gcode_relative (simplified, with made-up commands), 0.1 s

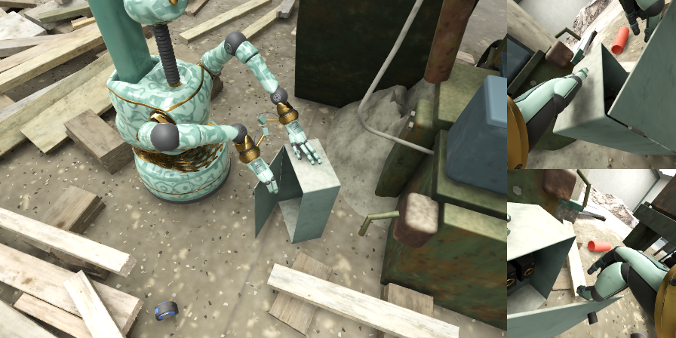R 465 -167 349, 29 13 -95, 70 -71 12, 16, tips 13 19 104, 13 59 105, 5 37 62. L 496 -8 342, 13 -8 -99, -86 49 -15, 27, tips 46 -87 62, 22 -122 80, 3 -132 82. Camera 617 -675 1131, -24 56 -80, 93 38 -1

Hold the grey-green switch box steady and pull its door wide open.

T1 G91 G1 X-15.0 Y3.0 Z0.1 A-1.5 B1.1 C3.3 S16.3
T1 M100 (thumb) -0.5 0.8 1.0
T2 G91 G1 X0.0 Y0.0 Z0.0 A0.0 B0.0 C0.0 S24.3
T2 M100 (middle) 0.1 1.1 2.1
